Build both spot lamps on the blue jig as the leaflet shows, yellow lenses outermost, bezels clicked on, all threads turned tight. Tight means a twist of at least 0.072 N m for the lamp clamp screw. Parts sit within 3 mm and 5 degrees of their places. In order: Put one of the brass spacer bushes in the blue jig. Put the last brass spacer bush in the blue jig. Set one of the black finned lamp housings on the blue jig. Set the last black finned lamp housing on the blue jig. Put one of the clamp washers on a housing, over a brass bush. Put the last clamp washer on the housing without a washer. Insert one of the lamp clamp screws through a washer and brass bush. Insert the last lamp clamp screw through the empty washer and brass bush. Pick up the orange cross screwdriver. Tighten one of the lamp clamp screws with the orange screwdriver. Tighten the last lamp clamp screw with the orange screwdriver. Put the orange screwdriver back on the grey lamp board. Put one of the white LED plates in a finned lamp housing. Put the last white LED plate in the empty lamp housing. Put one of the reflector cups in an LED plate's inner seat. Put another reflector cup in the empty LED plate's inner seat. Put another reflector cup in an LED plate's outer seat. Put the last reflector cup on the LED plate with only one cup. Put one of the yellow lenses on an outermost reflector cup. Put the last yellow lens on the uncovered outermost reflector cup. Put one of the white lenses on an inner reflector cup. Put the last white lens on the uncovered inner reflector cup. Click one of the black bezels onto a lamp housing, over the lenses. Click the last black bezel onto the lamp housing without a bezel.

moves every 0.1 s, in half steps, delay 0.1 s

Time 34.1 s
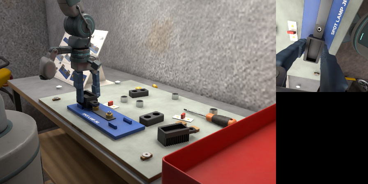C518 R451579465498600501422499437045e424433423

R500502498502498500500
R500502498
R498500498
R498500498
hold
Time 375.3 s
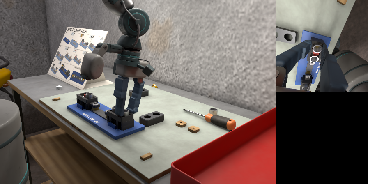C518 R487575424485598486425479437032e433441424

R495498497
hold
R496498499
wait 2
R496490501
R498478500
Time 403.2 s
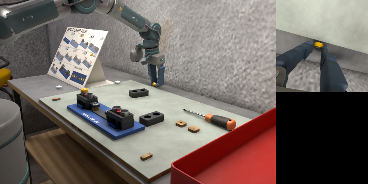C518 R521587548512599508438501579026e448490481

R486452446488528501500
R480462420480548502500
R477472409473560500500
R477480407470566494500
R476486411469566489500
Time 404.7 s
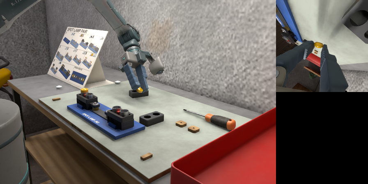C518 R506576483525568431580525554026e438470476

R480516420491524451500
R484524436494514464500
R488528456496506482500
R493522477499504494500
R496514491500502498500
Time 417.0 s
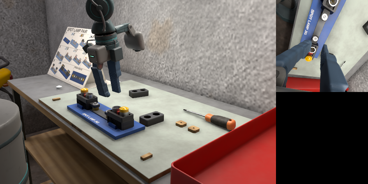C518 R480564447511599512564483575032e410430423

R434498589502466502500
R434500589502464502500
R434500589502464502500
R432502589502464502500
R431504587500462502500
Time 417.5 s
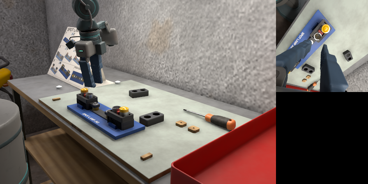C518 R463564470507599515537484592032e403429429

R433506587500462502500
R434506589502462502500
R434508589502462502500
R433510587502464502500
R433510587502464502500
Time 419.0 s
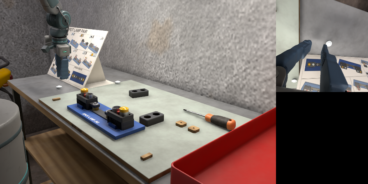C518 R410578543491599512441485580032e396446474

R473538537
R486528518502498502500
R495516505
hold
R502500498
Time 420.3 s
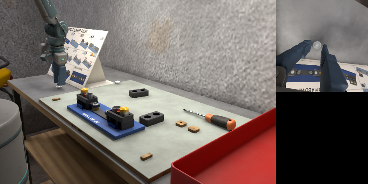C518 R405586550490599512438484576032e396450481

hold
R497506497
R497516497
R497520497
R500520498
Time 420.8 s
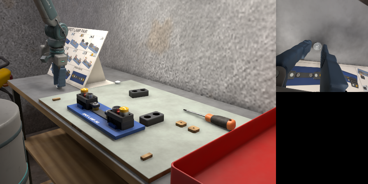C518 R405589550490599512437484576032e396451482

R500514498
R500508498
hold
hold
R500498498502500500490
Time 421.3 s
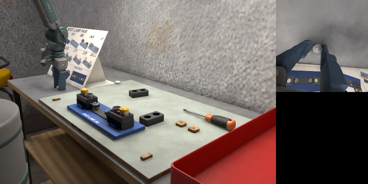C518 R405592550490599512437484576032e396453484

hold
hold
hold
hold
R502496498500500500495
hold
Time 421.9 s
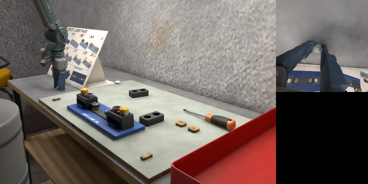C518 R405592550490599513437484576026e396453484

hold
R500498498
R500496498
R500486498
R501474496
R504456491
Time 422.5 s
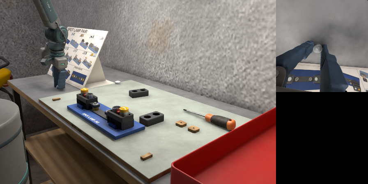C518 R405590550490599513437484576025e396452482

R510440481500496500500
R523434458500486498500
R538438434497474495500
R549446419496462493500
R552456410496454493500
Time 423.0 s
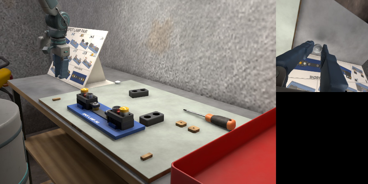C518 R411575539491599511427486567025e397443471

R553466406495450495500
R555470406495448495500
R557474405495444495500
R556478403495444495500
R556482401493444497500
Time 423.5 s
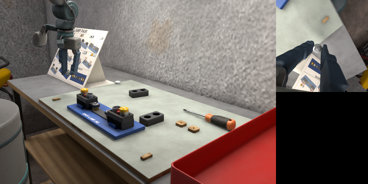C518 R427566512491600504402491519025e400434451

R556486401492444500500
R556488403494444499500
R556492403494444501500
R556494401493444504500
R556500401493446506500
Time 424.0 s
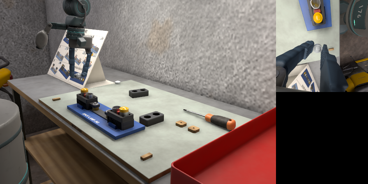C518 R441564489490599496405489472025e402432443

R554506404495450505500
R551510409497456505500
R539518428497470505500
R527524449497482503500
R515524474
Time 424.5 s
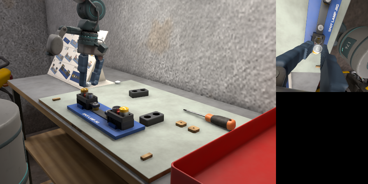C518 R454567466486598489422482439025e409432437

R504516491
hold
R498500498
hold
hold
hold
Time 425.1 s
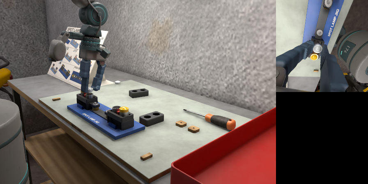C518 R455570464487598488424482438025e413433438

hold
R498498500
hold
R496500501
hold
R498498500
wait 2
R498502498
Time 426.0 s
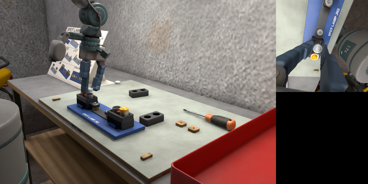C518 R455570464487598488424482438025e413433438

R498506498498498498500
R500506498
R500504498
R500502498
R498502498
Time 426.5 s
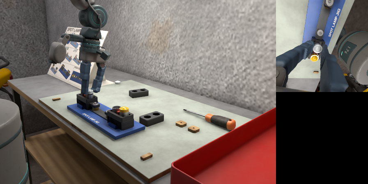C518 R455572464487598487424482437025e414434439

R498502498
hold
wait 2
R498498500500500500510
R498498500500500500507
hold
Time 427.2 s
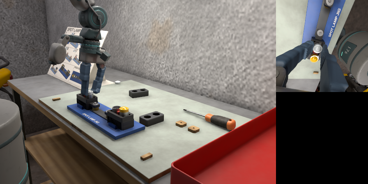C518 R455573464487598487424482437025e414434439

hold
hold
R497496497
hold
hold
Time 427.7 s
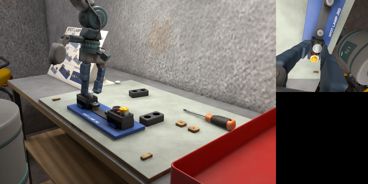C518 R455572464487598487424482438032e414434439

hold
R498486500
R498474502
R502464520
R507460541
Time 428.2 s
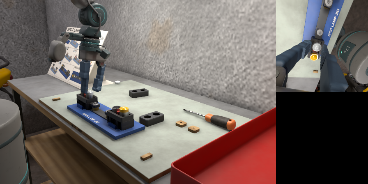C518 R455570464487598487424482437032e412433438

R514466571503502503500
R517478595505502505500
R520488606507502505500
R518494609509502504500
R520500608512500506500
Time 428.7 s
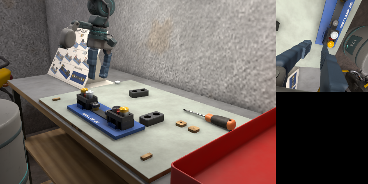C518 R459563485485598489424481438032e414436445

R520504608512500508500
R520506608512500508500
R520510608512498508500
R520514608512496508500
R520518608512496508500
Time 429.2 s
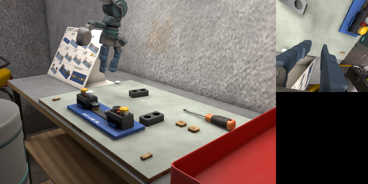C518 R465564515478598498425482436032e424447460

R518522607512498510500
R519526604512496510500
R520534600512496508500
R516542591512496508500
R511546569509498504500
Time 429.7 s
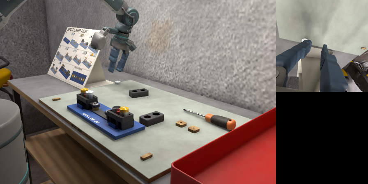C518 R471571544470595505429481432032e433466477

R510542543506500501500
R506530519
R503518505
hold
R500500498
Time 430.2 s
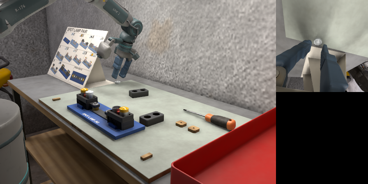C518 R473581555468594509431482430032e437479484

hold
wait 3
R499496496
hold
hold
R500498498
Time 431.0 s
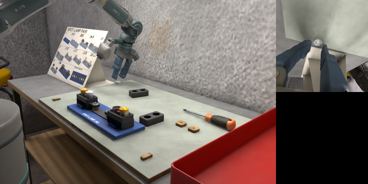C518 R473582555468594509430483430032e438478484

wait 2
R498506498500498502500
R496516499
R496522499
R498520498
R500514498
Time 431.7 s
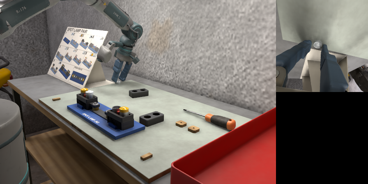C518 R472586555467594509431482430032e438481485

R500508498
hold
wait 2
R498498498500500500490
hold
hold
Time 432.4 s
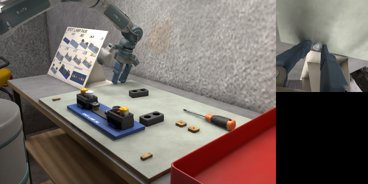C518 R472588555467594509431482430032e439482485

hold
hold
hold
R499498496500500500496
hold
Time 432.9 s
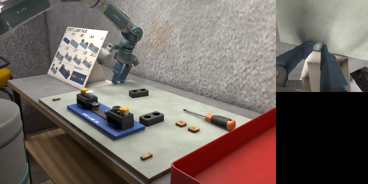C518 R472588555467594509431482430025e439482485

hold
hold
R500488498
R501476494
R502460481
R502450465
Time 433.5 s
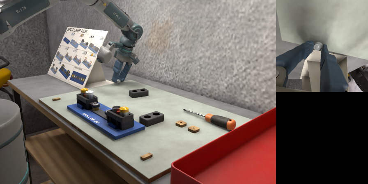C518 R473584553467594509431482430025e438479483

R502446438500502498500
R505450415
R507456402498502500500
R508466398498502500500
R505472396498502498500
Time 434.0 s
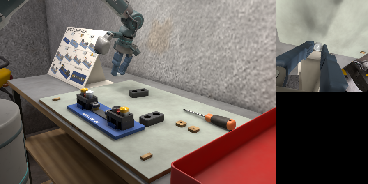C518 R474572531468594510429483431025e435461469

R505474394498502498500
R507476394498502498500
R507480394498502500500
R507482394498502500500
R507484394496504501500
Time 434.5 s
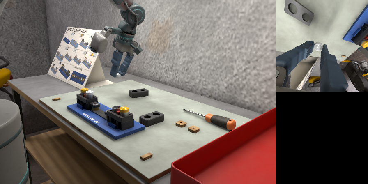C518 R476566506469594510428484433025e433450456

R505486394
R505488394498502500500
R507490394
R507492394498502500500
R507494394498502500500
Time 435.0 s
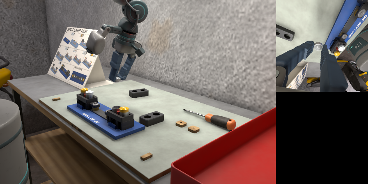C518 R477563477469594511426483435025e430443441

R507496394498502500500
R505498394
R505502394498502502500
R505506396
R505512403
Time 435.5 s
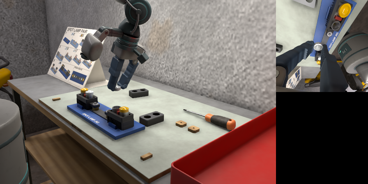C518 R479564446467594512425482437025e430439425

R503518423500500500500
R502522446
R502520471
R500514490
hold
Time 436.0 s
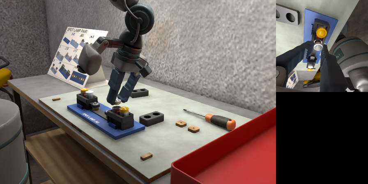C518 R480569433467594512425482437025e434441420

hold
hold
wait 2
R497498503
hold
hold
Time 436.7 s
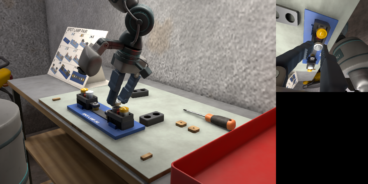C518 R480569433467594512425482437025e434441420

hold
R496500501
R496504501498500498500
R496506501
R496506501498500500500
R498504498
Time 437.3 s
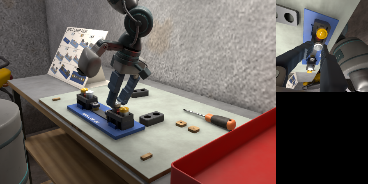C518 R480571433467594511425481437025e434441421

R498502500
R498502500
hold
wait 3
R498498500500500500510
R496498501500500500507
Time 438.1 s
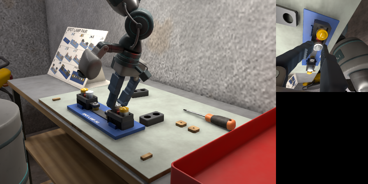C518 R480572433467594511425481437025e435442421

hold
hold
R498498498
R498496498
hold
hold
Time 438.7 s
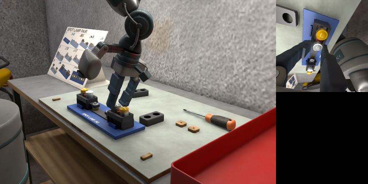C518 R480572433467594511425481437032e435442421

R496496499
hold
hold
R498488500
R499478504
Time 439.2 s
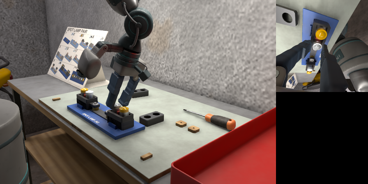C518 R479571433467594511425481437032e435442421

R502468516498504498500
R505462532496510499500
R511466557487524499500
R516476578481540498517
R517486586476550495500
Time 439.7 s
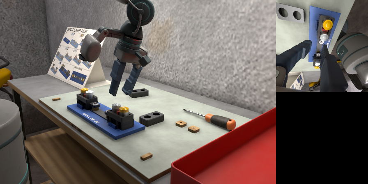C518 R482563443469595508417478449032e431439424

R517492584478554493500
R517496584480554492500
R517498584482556492500
R517502584484558491500
R517504584485558489500
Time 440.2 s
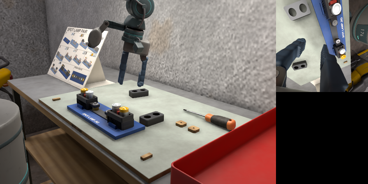C518 R487563466478598501402478502049e431441436

R517508584487560487500
R517510586489560486500
R518512588493560487500
R518516590495562487500
R518520590497562486500
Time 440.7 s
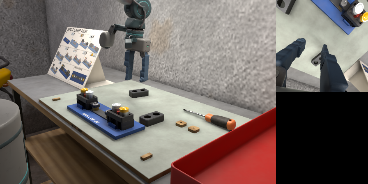C518 R494567492490600497421494561049e433448451

R520526590499560486500
R519534586501554487500
R518540578502546491500
R511540557503528493500
R506538534503512495500
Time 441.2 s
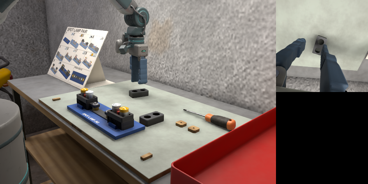C518 R498575513499600498454501589049e437457462

R501526512
R500514502
R500504498
hold
hold
